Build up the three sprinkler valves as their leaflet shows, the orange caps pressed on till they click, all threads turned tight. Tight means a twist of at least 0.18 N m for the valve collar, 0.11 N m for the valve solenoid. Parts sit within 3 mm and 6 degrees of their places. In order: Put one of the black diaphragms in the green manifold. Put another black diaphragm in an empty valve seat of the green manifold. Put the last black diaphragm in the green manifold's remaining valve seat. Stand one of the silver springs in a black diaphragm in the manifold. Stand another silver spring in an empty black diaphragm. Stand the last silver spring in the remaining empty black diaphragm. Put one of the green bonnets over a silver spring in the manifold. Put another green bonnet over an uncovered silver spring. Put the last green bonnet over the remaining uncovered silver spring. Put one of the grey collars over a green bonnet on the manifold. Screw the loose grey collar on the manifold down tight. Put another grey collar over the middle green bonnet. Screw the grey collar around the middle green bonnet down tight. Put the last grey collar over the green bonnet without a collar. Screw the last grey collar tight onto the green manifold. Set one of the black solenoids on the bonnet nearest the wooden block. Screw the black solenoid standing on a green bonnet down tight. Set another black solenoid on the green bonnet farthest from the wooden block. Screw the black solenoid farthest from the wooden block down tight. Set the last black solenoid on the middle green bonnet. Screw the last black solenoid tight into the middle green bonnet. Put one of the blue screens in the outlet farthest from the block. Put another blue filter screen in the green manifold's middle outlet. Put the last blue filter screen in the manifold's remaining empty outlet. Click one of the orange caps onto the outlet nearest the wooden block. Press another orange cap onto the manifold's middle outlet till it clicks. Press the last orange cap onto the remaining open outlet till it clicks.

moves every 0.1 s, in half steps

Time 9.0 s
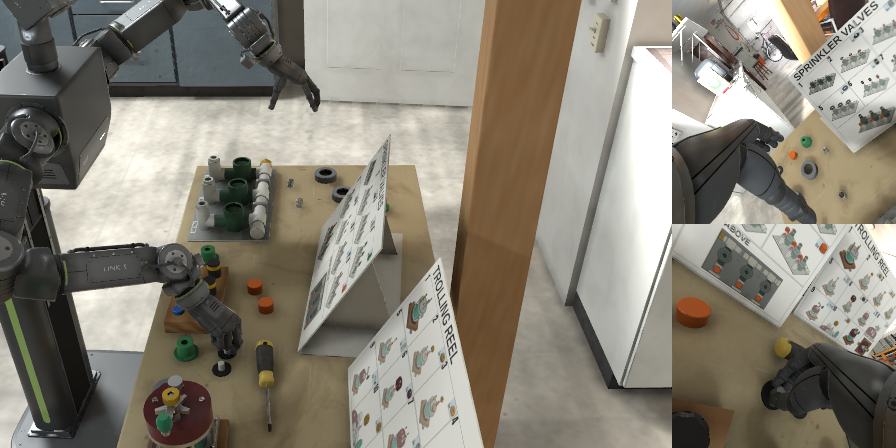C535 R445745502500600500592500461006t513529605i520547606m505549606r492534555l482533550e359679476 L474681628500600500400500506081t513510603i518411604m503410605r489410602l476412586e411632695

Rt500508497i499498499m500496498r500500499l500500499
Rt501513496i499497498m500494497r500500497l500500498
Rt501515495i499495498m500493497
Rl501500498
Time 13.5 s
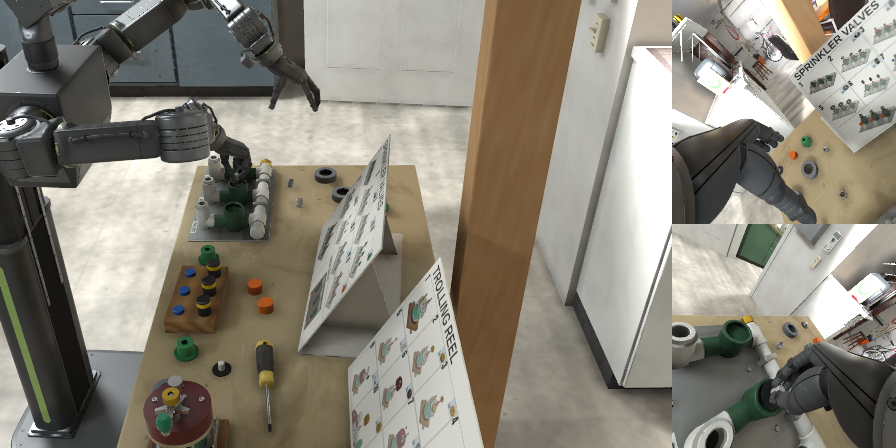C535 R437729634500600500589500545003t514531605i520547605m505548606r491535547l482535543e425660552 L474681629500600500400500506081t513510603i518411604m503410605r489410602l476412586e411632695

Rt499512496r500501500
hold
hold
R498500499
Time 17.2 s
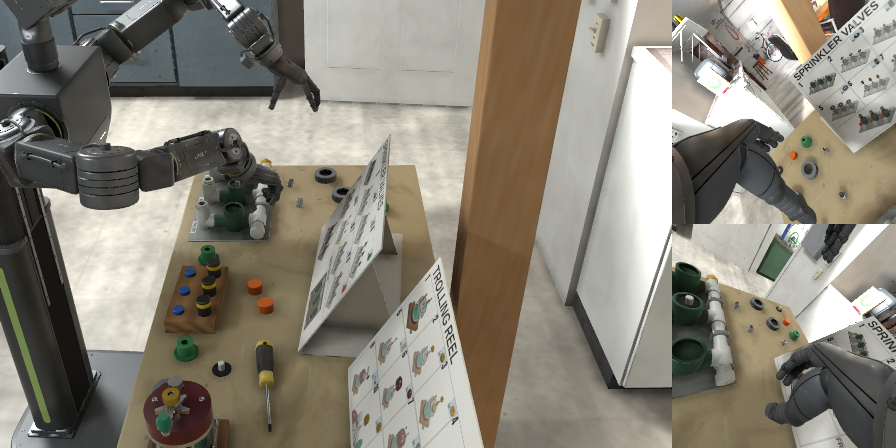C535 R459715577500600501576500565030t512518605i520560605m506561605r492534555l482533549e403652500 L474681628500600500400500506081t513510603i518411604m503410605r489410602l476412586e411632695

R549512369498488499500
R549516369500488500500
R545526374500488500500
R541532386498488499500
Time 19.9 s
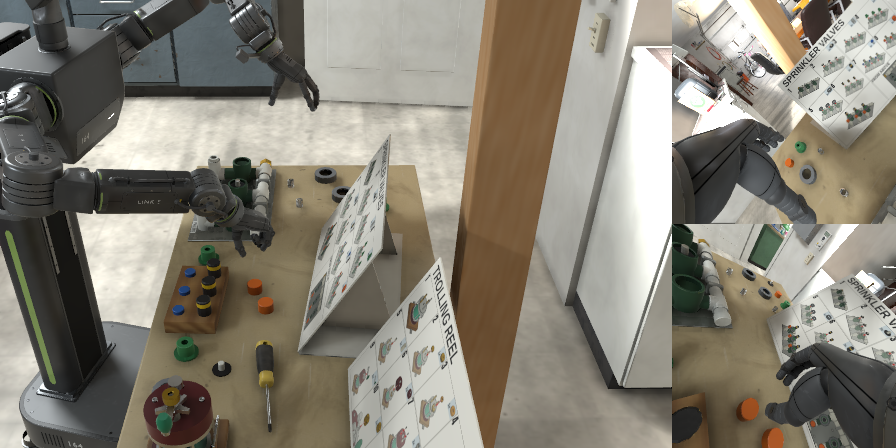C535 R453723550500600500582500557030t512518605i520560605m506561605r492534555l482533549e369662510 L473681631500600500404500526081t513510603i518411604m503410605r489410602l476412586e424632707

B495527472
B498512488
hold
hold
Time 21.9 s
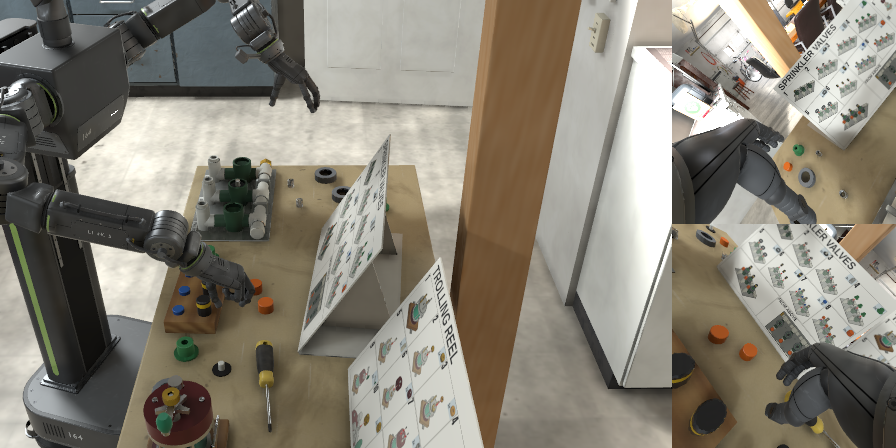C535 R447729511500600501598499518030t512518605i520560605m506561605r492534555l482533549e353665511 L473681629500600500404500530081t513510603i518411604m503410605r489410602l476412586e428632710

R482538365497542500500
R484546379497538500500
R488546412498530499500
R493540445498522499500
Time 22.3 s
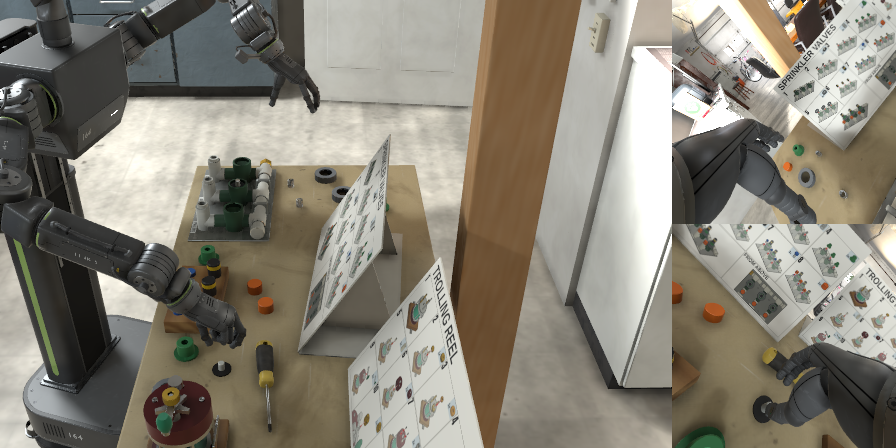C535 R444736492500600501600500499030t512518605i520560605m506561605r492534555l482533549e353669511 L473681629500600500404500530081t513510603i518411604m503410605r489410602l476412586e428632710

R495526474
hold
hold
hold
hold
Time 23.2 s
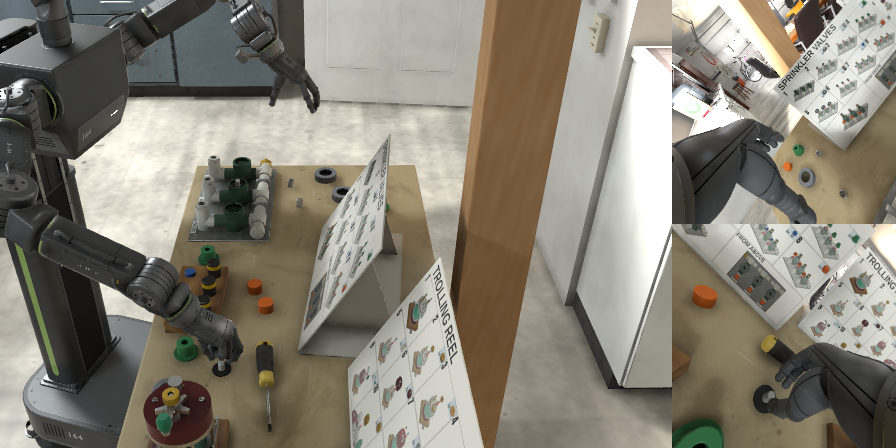C535 R444742490500600500600500495019t513524605i520556606m506555606r492534555l482533549e355671512 L473681629500600500404500530081t513510603i518411604m503410605r489410602l476412586e428632710

R499530502t500505500i500493500m500494500
R498516503t500506500i500493500m500494500
Rt500506499i500492499m500494499
R498500503t500506499i500493499m500494499
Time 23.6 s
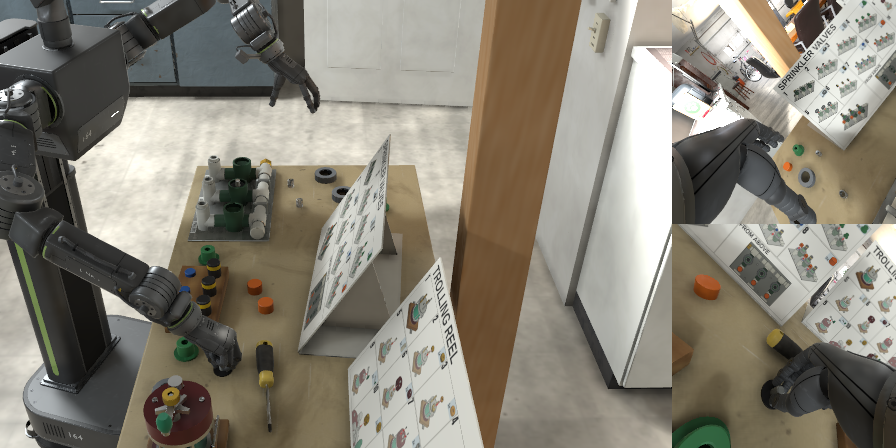C535 R444746490500600500600500495007t513529605i520548606m506549606r492534555l482533549e356673512 L473681629500600500404500530081t513510603i518411604m503410605r489410602l476412586e428632710

Rt500503499i500498499m500498499
Rt501508497i499497498m499497498r500500499
Rt501513495i499496498m499495497r500500498l501500498
Rt502514495i499494498r500500497
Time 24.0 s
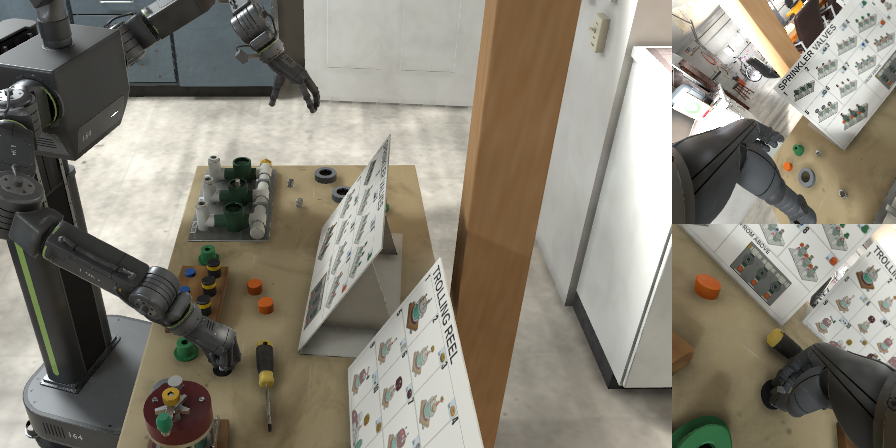C535 R444746490500600500600500495005t513530604i520547605m505548605r492534554l482533549e356673513 L473681629500600500404500530081t513510603i518411604m503410605r489410602l476412586e428632710

Rt501513496
Rr500500498l501500498
Rr500500498
Rr500500498l500500498
R498496503
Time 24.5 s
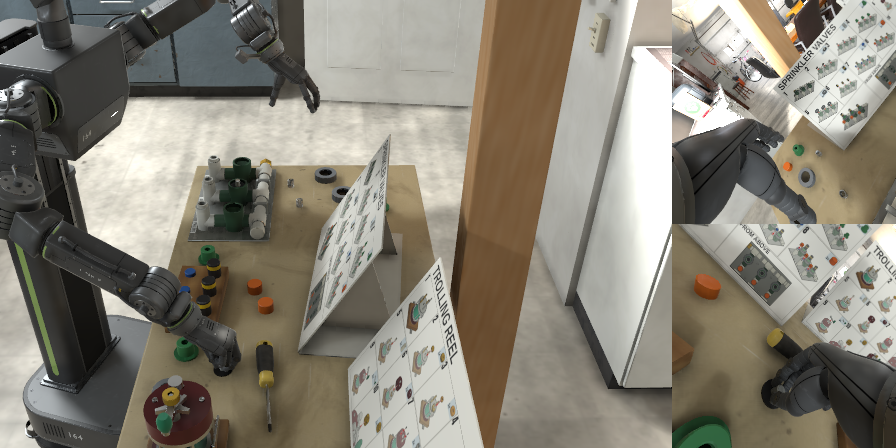C535 R444746490500600500600500495004t513531604i521547606m505548605r492533551l482533546e356673512 L473681629500600500404500530081t513510603i518411604m503410605r489410602l476412586e428632710

R499486504r500500498l500500498
R497470510
R498446530
R494428555i498493498r500501498l500501499
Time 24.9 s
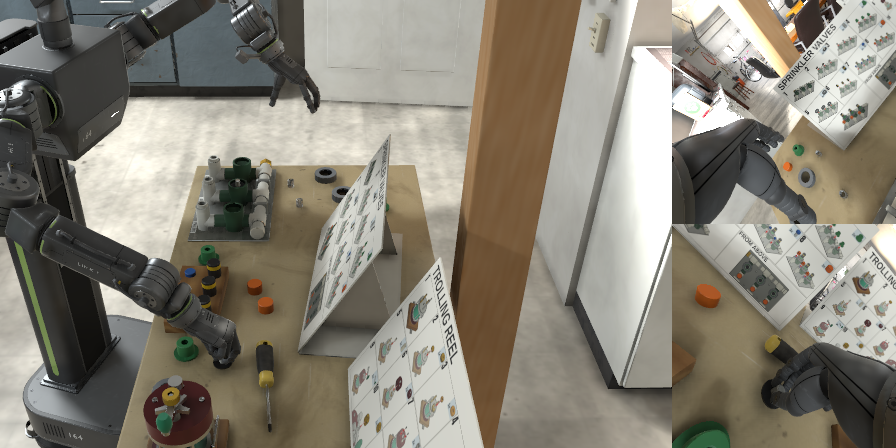C535 R444741492500600500600500495004t513531604i521547606m505548605r492533549l482533544e355671512 L473681629500600500404500530081t513510603i518411604m503410605r489410602l476412586e428632710

R493422584
R492426606
R492438623e478458496
R490448632e488464499
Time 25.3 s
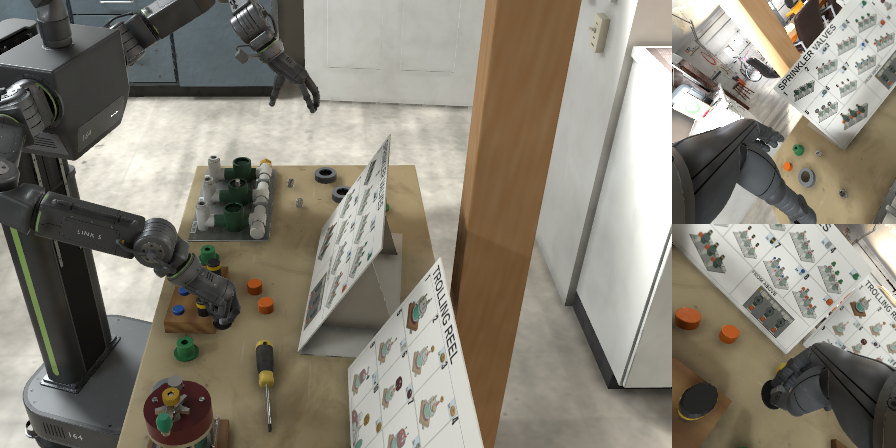C535 R443730508501600499600499495004t512531604i520547606m505548605r492534548l482534543e349663510 L473681629500600500404500530081t513510603i518411604m503410605r489410602l476412586e428632710

R490458639502500501500t502512496i498493497r500501499l500501499e499470502
R489466641e508480503
R490472642e518482506
R490476642e528482508
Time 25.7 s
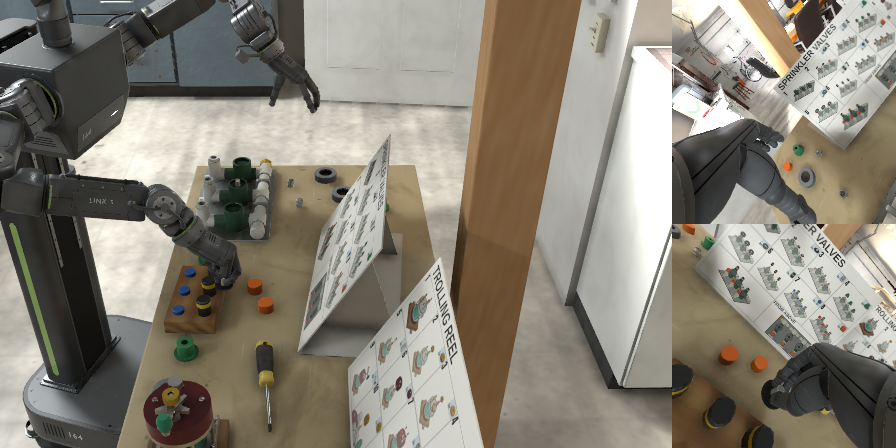C535 R442725530500600500600500494004t513531604i520547606m505548605r492535547l482535543e349659511 L473681629500600500404500530081t513510603i518411604m503410605r489410602l476412586e428632710

R489480643r499501500
R489484643
R489488643
R490492642
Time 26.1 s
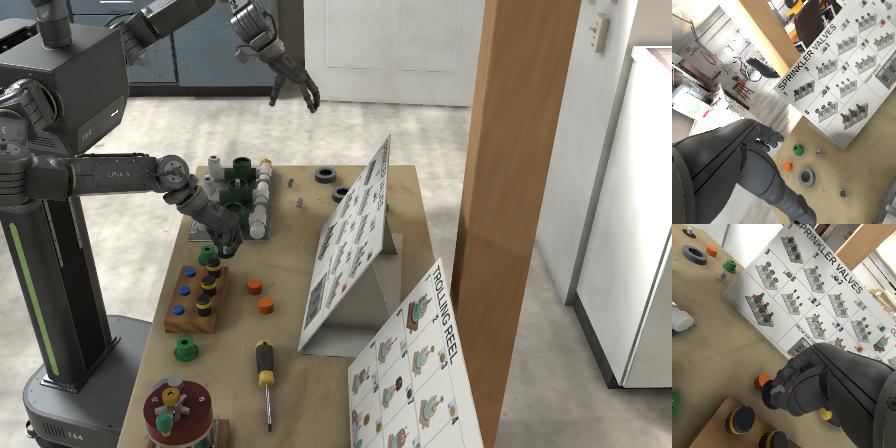C535 R441722553500600500600500494004t513531604i520547606m505548605r491536547l482535542e356657513 L473681629500600500404500530081t513510603i518411604m503410605r489410602l476412586e428632710

R490494642e581488535
R490498642
R490500642500500500500
R488504642
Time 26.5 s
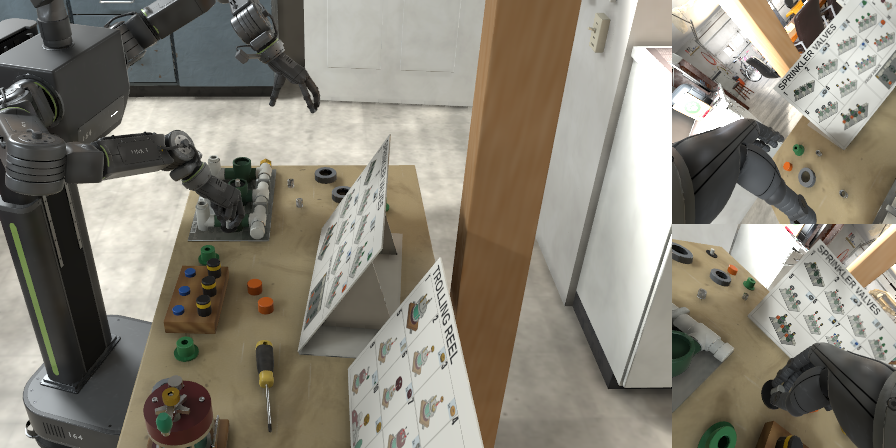C535 R439722575500600499600500494004t513531604i520547606m505548605r491536547l482535542e369656518 L473681629500600500404500530081t513510603i518411604m503410605r489410602l476412586e428632710

R488508642e602502567
R489514641e604506578
R489520633e597512581
R490528622e587520584
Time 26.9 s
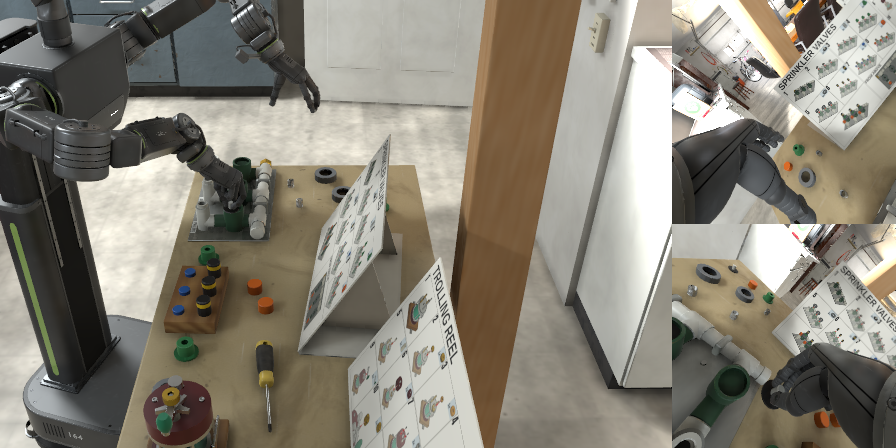C535 R438725597500600499600500494004t513531604i520547606m505548605r491536547l482535542e385656530 L473681630500600500404500530081t513510603i518411604m503410605r489410602l476412586e428632710

R491530593
R494528562
R495520531
Rt501510496
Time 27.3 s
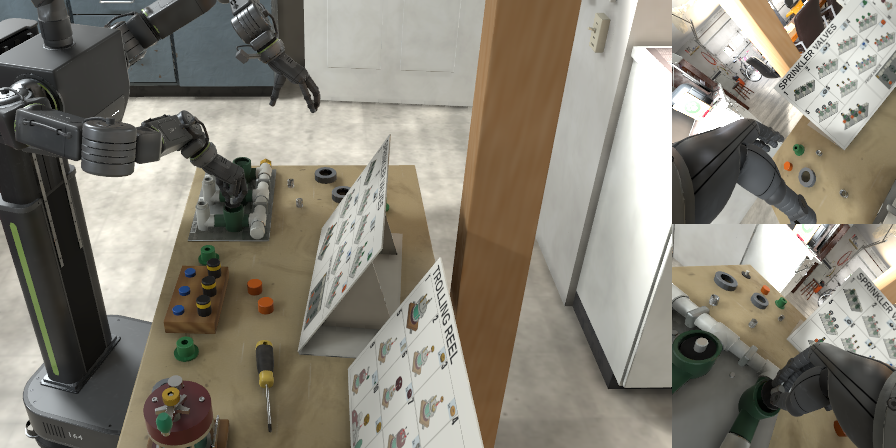C535 R437729607500600499600500494004t513531604i520547606m505548605r491536547l482535542e394660539 L473681630500600500404500530081t513510603i518411604m503410605r489410602l476412586e428632710

Rt501508498i499494498m500496499
R497500500
hold
Rt502509497
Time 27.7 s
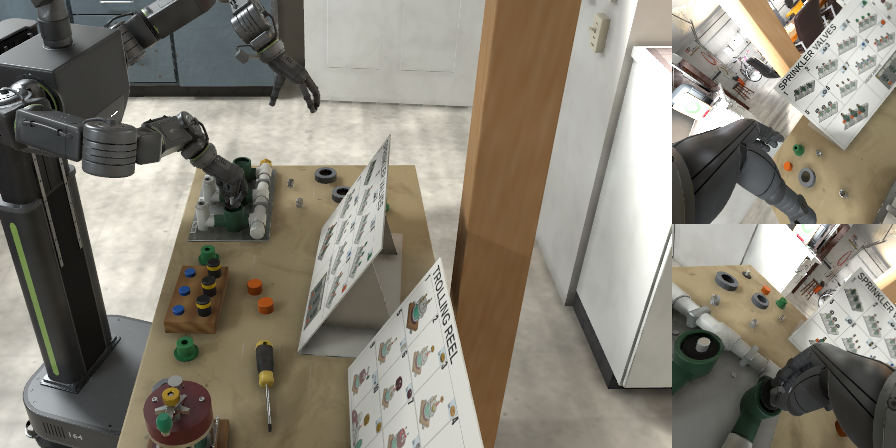C535 R437729607500600500600500494004t512530605i520547606m505548606r491536547l482535542e394660539 L473681630500600500404500530081t513510603i518411604m503410605r489410602l476412586e428632710

hold
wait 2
R497500498
hold
hold
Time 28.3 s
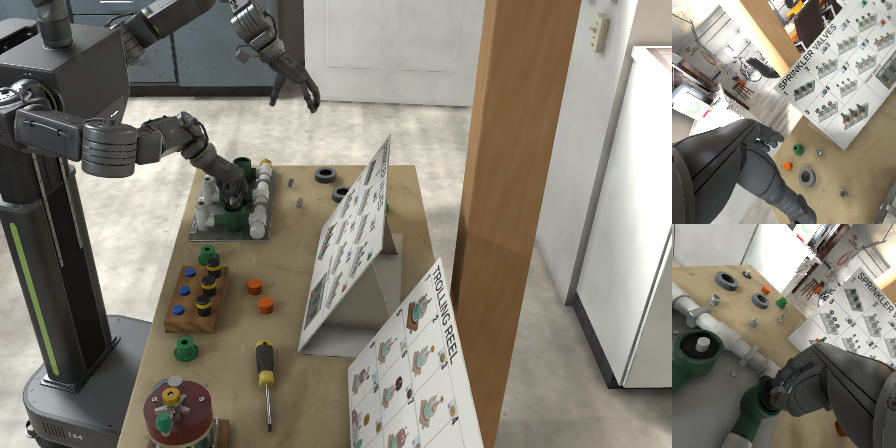C535 R437729607500600500600500494004t513530605i520547606m505548606r491536547l482535542e394660539 L473681630500600500404500530081t513510603i518411604m503410605r489410602l476412586e428632710

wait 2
R498500499
R500502497
R500508497
R498510499
R498514499
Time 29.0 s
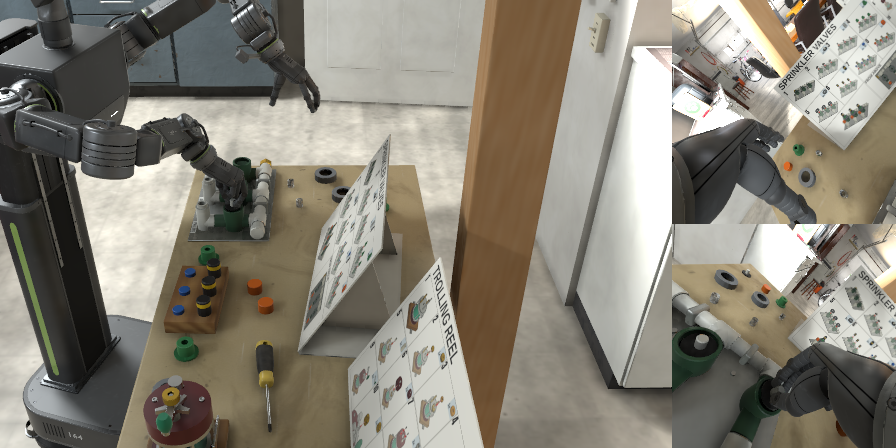C535 R437731606500600500600500494004t513530605i520547606m505548606r491536547l482535542e394661539 L473681630500600500404500530081t513510603i518411604m503410605r489410602l476412586e428632710

R497514500
R497514500
R497512500
hold
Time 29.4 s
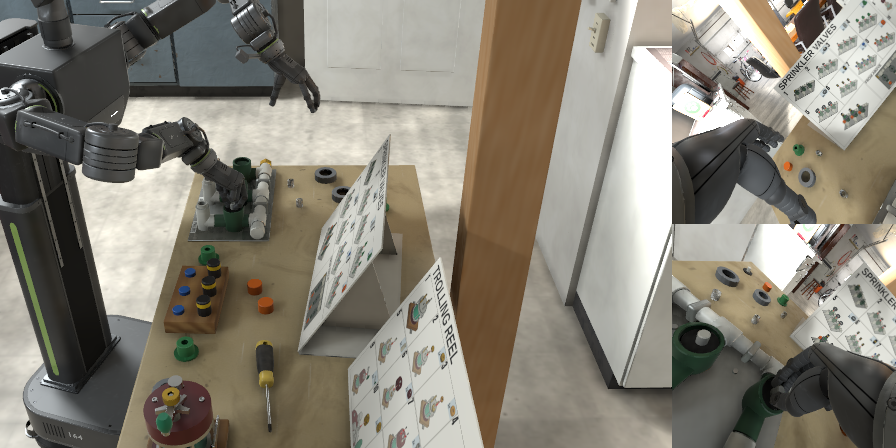C535 R437733607500600500600500494004t513530605i520547606m505548606r491536547l482535542e394663539 L473681630500600500404500530081t513510603i518411604m503410605r489410602l476412586e428632710

hold
hold
hold
Lr500501500
Li501500500r500515501l500505502
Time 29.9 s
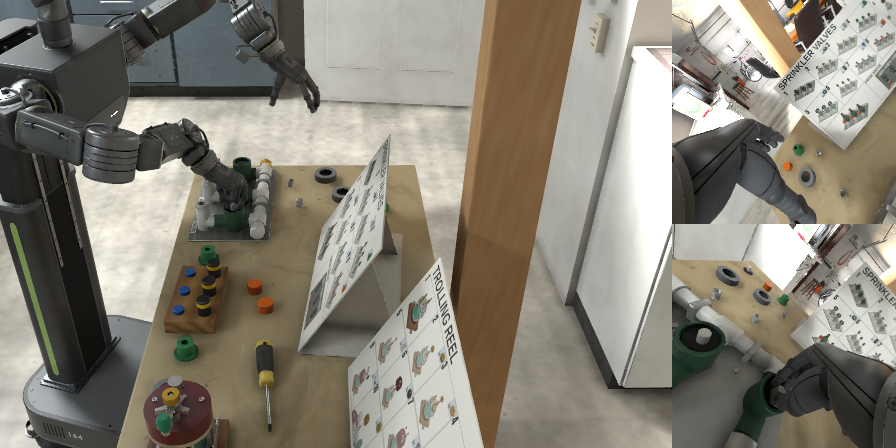C535 R437733607500600500600500494004t513530605i520547606m505547606r491536547l482535542e394663539 L473681630500600500404500530081t513510603i518411604m503410605r489411602l476412586e428632710

Li502500500m501500500r500540492l503528506
Lm502500500r502553468l506550491
Lr502538454l506548467
Ll502527462
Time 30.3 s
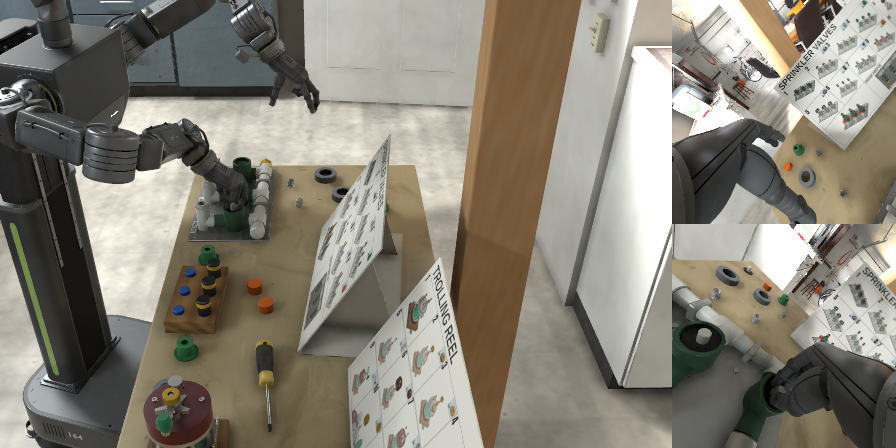C535 R437733607500600500600500494004t513530605i520547606m505547606r491536547l482535542e394663539 L473681630500600500404500530081t513510603i520411604m505410605r491467565l481468568e428632710

Ll501505473
Ll501499492
Rt501507498i499496498m500497498 Lt500498501i500505501m500502500r500500498l501499496
R498500499500498500500t500503499i499498499m500499499 L505506506t500493501i500511501m500508500
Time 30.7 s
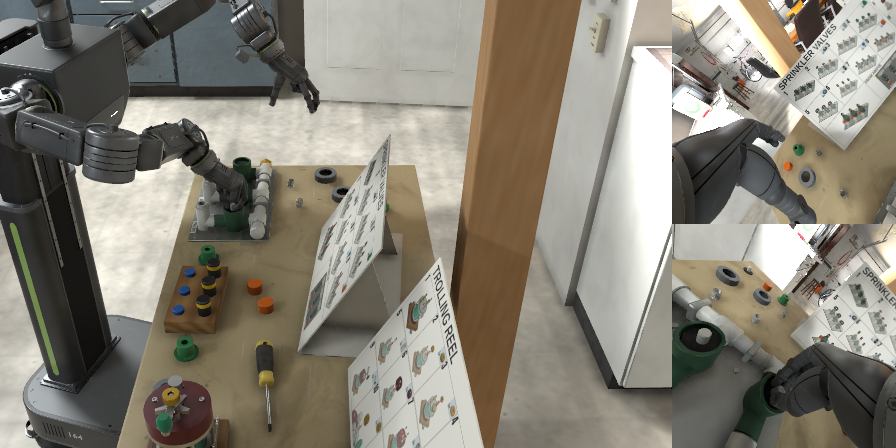C535 R437733607500600500600500494004t513530605i520547605m505548605r491536547l482535542e394663539 L473681630500600500404500530081t513509604i520414605m505412605r491466556l482468551e428632710

R498498499500496500500t500499500i500501500m500501500 L517516515t500489501i500514501m500512500
Rt500499500i500501500m500501500 L536534532500498500500t500488501i500512500m500512500
Rt500498500i500502500m500502500 L556554546t500488500i500511500m500512500
R499496502t500498500i500502500m500503500 L575570560t500488500i500511500m500512500
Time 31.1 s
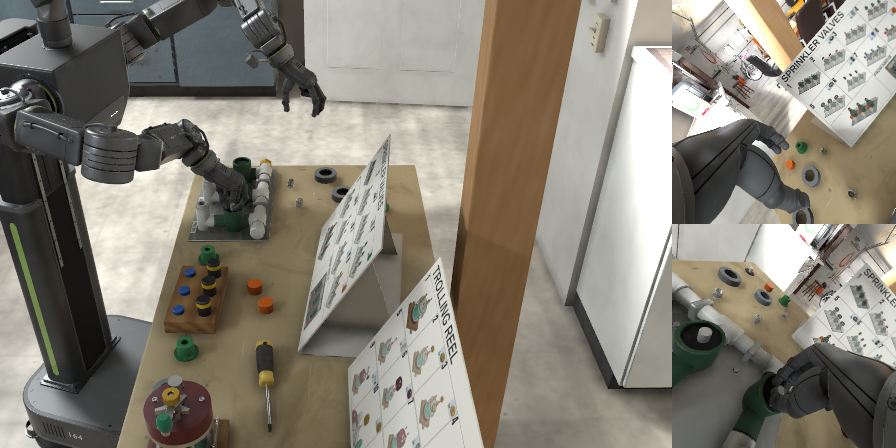C535 R437733606500600500600500496009t512528605i520549605m505549605r491536547l482535542e394663539 L480687635499600500404499529054t513495605i520431606m505427605r491466555l482468550e429635712

R499492502t500495500i500506500m500506500r500500501l500500501 L584582569500496500500t500489500i500511500m500512500e512550524
R499484502t500492500i500510500m500509500r500500503l500499503 L588586572t500489500i500505500m500510500e513550519
R497472498500498500500r500499503l501497503 L590590573500496497500t500497500i500504500m500505500e512548514
R494454481500494500500r500498505l500499503 L590590573500496497500t500497500m500503500e514552508
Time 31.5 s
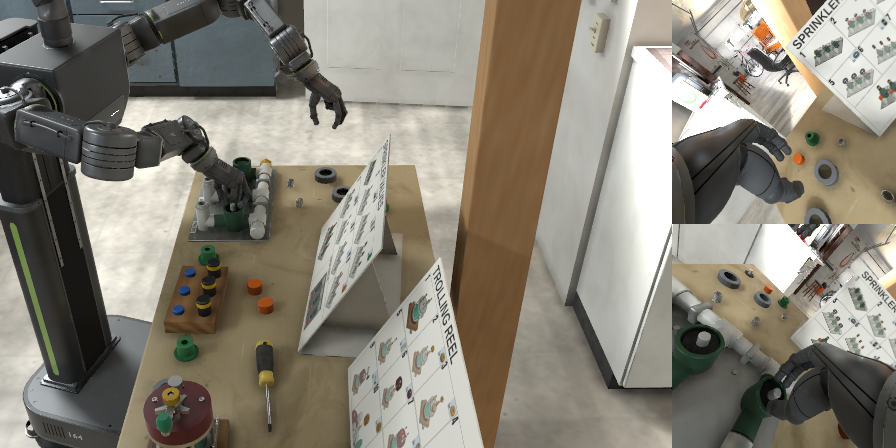C535 R437731606500600500600500497025t512521605i520558605m506558605r491535550l482533545e393661539 L494701646499600500404499527034t513485605i520439606m505438605r491466555l482468550e431643715

R492436460500490500500i500501500r500499504l500500502 L590592573i500502500
R491430431500488500500r500500503l500500501 L588592572501496498500t500491499i500505499m500505499r500500499l500499499
R488432412500488500500r500500502l501500501e416456426 L587594571t500499500i500500499m500501500r501500500l500499500
R487438396500488500500r500500502l501500501e401462422 L585598570500496497500t500499500i500499500m500499500r500500501
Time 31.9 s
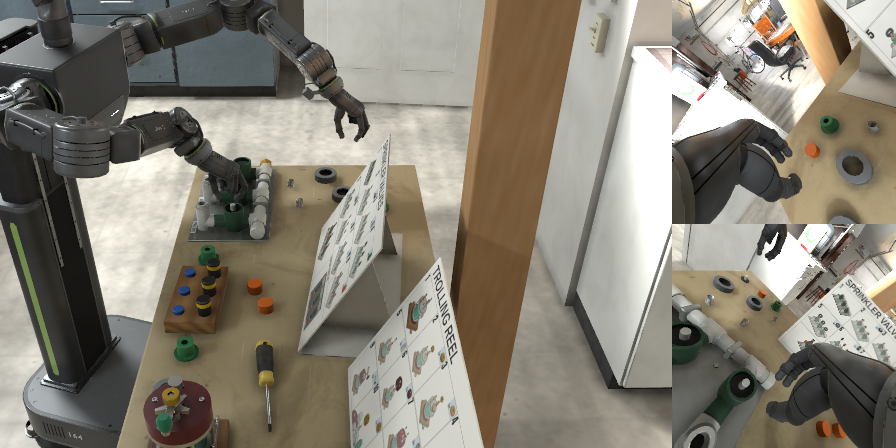C535 R436720596500600500600500503026t512520605i520559605m506559605r491534554l482533547e385655530 L509716657499600500403499526027t513481604i520441605m505441605r492466555l482467550e433652715

R486444388500486500500e390470424 L584600569500496497500t500502500r500500501l500500501
R484450384502486501500l500500501e385482430 L580600564500496497500m500499500
R485456382502486501500r500500501l500500501e383492436 L570598556500496497500
R484462379500486500500l500500501e384502445 L552582543
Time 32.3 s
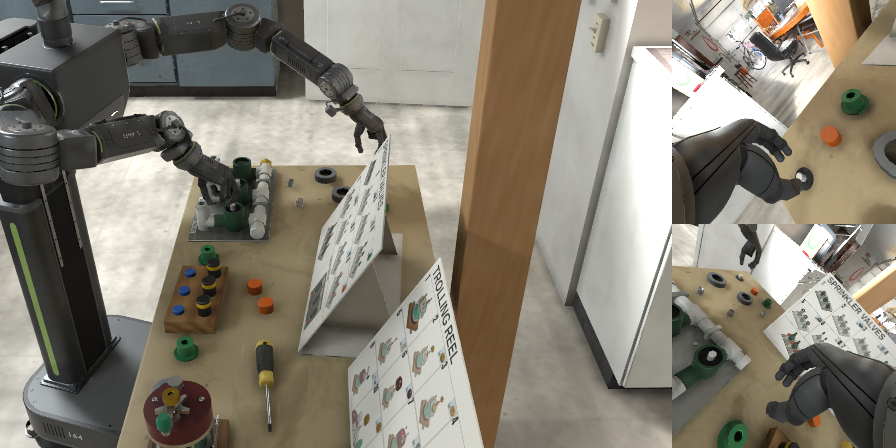C535 R434712577500600500599500511026t512520605i520558605m506559605r491534555l482533548e367651518 L521732667498600500403499524030t513482604i520440605m505439605r492466556l482467550e437663711

R485468378500486500500l500500501e390506457 L532564528
R483480381500488500500 L515538513
R484494389500488500500
R487508416l501500501 L500506500501498498500
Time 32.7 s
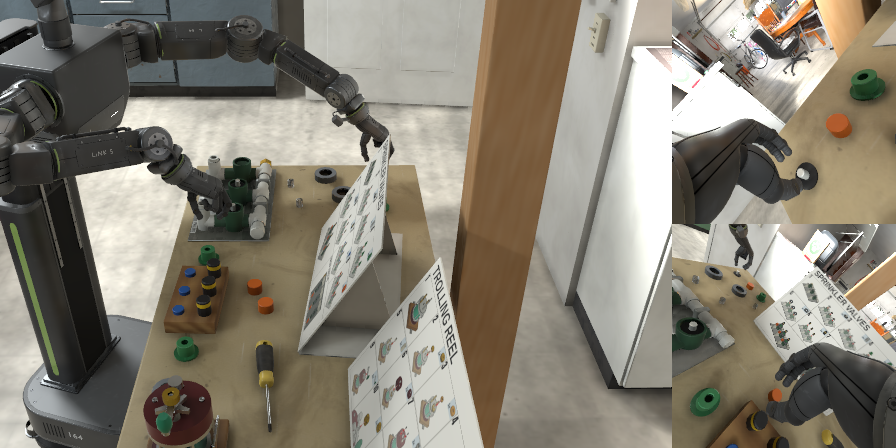C535 R432710559500600501598500518026t512520605i520559605m506559605r491534556l482533549e349653512 L524738670499600500403499523030t513482604i520440605m505439605r492466556l482467550e438670707

R491518444498494499500
R496518472 L499500502
hold
R497504498500498500500
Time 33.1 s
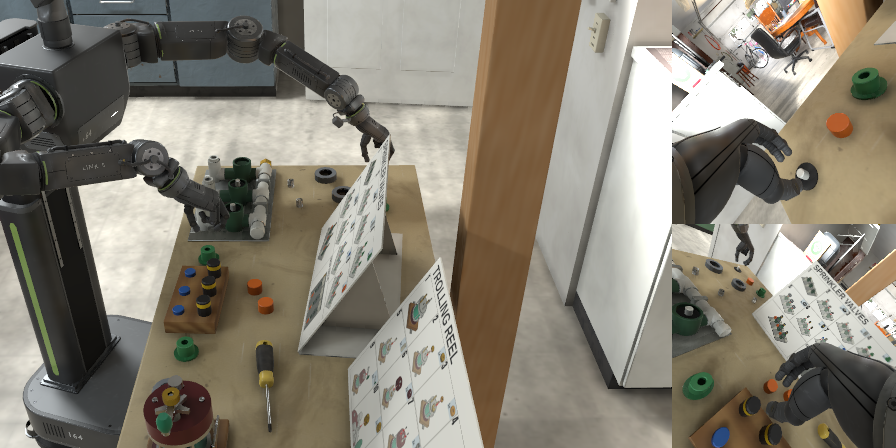C535 R432712553500600500598500520026t512520605i520559605m506559605r491534556l482533550e345656510 L524739670500600500403500523030t513482604i520440605m505439605r492466556l482467550e438670707

hold
hold
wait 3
R499498502 L496498499
R500498503 L494496501
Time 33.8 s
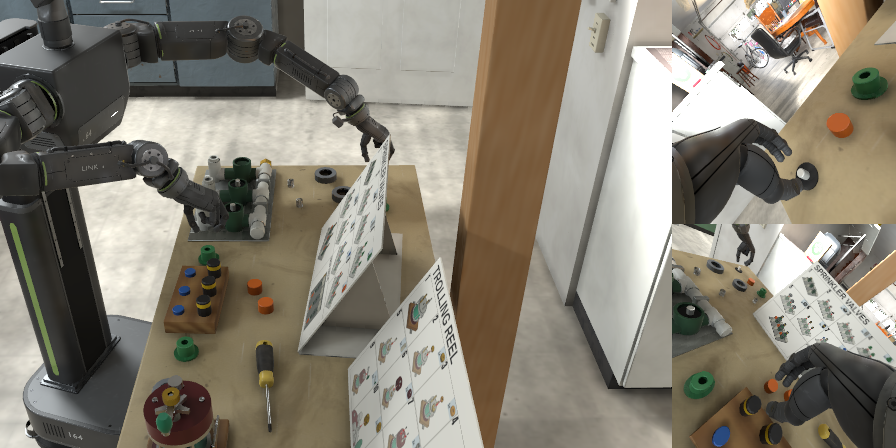C535 R431712553500600500598500520026t512520605i520559605m506559605r491534556l482533550e345656510 L524739670500600500403500523030t513482604i520440605m505439605r492466556l482467550e438670707

L494496501
hold
hold
L496510499t500498500i500502500m500502500
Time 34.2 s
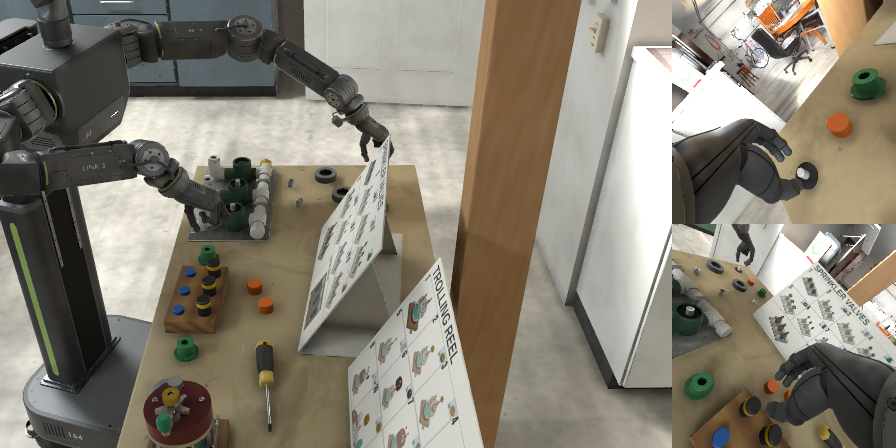C535 R432712554500600500598500520026t512520605i520559605m506559605r491534556l482533550e345656510 L524738670500600500403500523030t513482604i520440605m505439605r492466556l482467550e438670707

L497524498t500495500i500505500m500505500
L497536498i500505500
L498540499t500496500i500505500m500505500
L497532500t500496500i500505500m500505500
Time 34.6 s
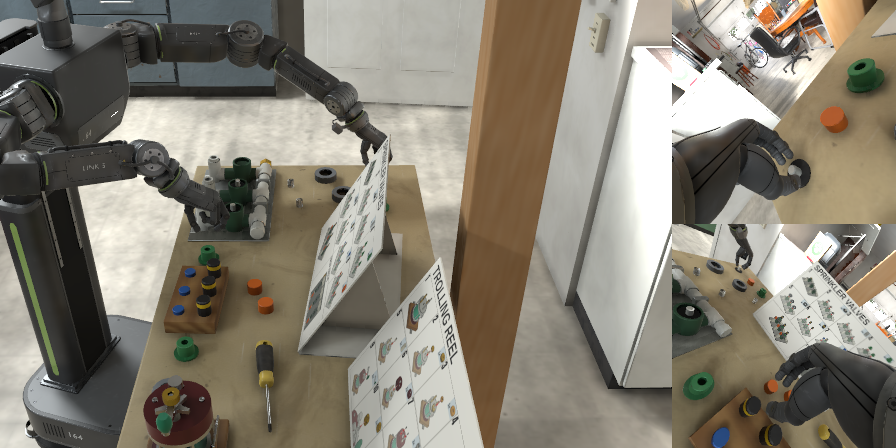C535 R432712554500600500598500520026t512520605i520559605m506559605r491534556l482533550e345656510 L524744669499600500403499523019t513477604i520446605m505445605r492466556l482467550e438673706

Lt500496500i500505500m500505500
Lt500496500i500505500m500505500
Lt500496500i500506500m500505500
Lt500496500i500506500m500505500
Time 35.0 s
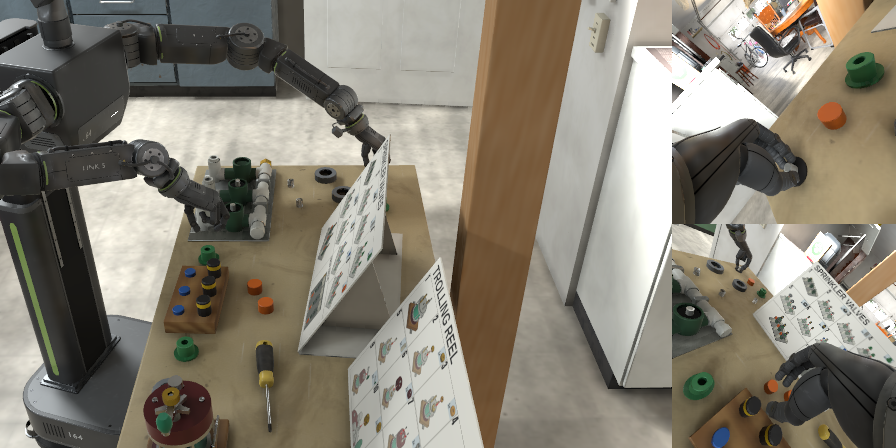C535 R432712554500600500598500520026t512520605i520559605m506559605r491534556l482533550e345656510 L524746669500600500403500523008t513472605i520452606m505451605r492466556l482467550e438674705

Lt500496500i500506500m500505500
Lt500499499i500503499m500501499
Lt500494498i499503498m500502498r500500499l500500499
Lt501489496i499503498m500504497r500500497l500500498
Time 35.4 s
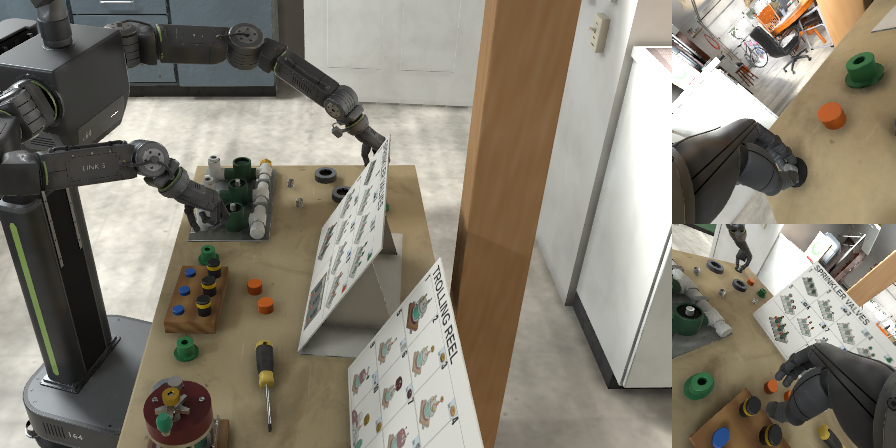C535 R432712554500600500598500520026t512520605i520559605m506559605r491534556l482533550e345656510 L524746669500600500403500523006t513472604i520455605m505453605r492466555l482467550e438674705

Lt501487496i499504498m500505498l501500498
Ll501500498
Li499505498r500500498l501500498
L497496500500502500500m499506497r500500498
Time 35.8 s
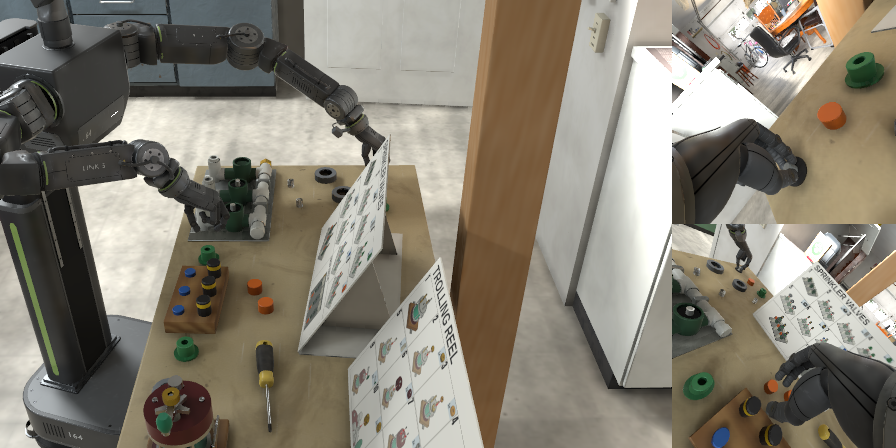C535 R432712554500600500598500520026t512520605i520559605m506559605r491534556l482533550e345656510 L524746669500600500403500523004t513470604i520455605m506452605r492467552l482467547e438674705

L497484500500516500500t501490497r500500498l500500498
L492472501500530500500
L466454500498542499500r500500498l500500498
L435442497498548499500e475462578
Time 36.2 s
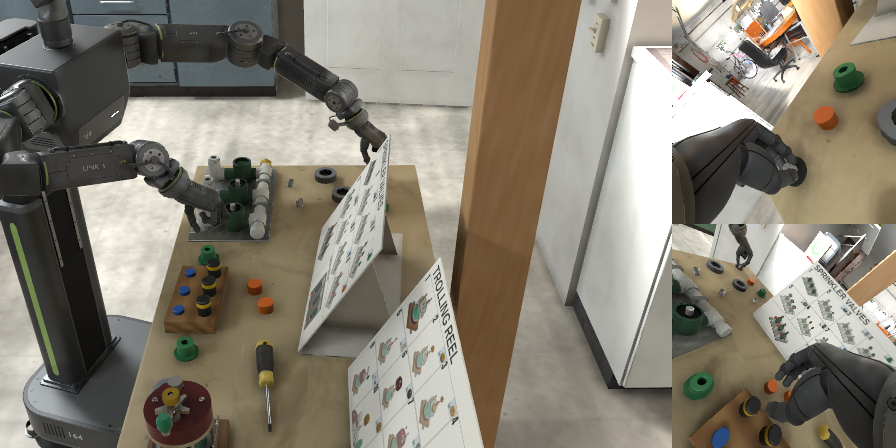C535 R432712553500600500598500520026t512520605i520559605m506559605r491534556l482533550e345656510 L522741669500600500407500538004t513470604i520455605m505452605r492467550l482467545e437674708

R496498502 L403438493498550499500e466454597
L379444493500552500500r500499498l500499498e456456604
L364454489500552500500e448466598
L357460489499552502500
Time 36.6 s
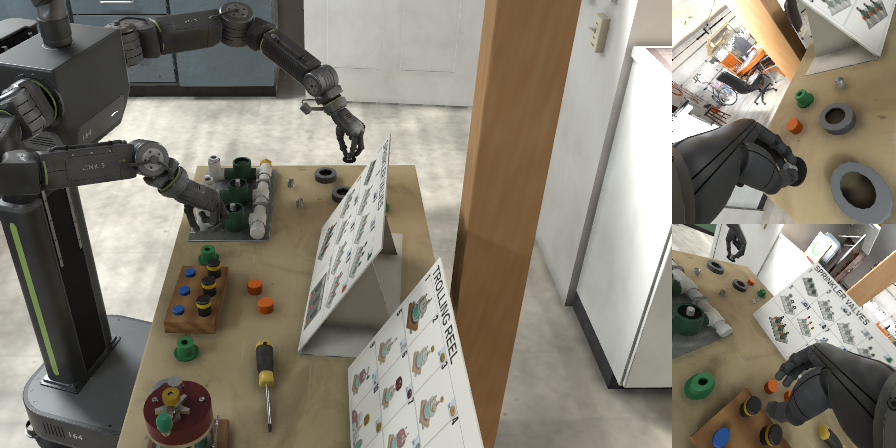C535 R432712554500600500598500520026t512520605i520559605m506559605r491534556l482533550e345656510 L504733668501600500421501562004t513470604i520455605m505452605r492466548l482466543e431666724

L355466488500552503500
L353470487500552503500r500499499l500499500
L353472487500552503500
L352476488499550504500
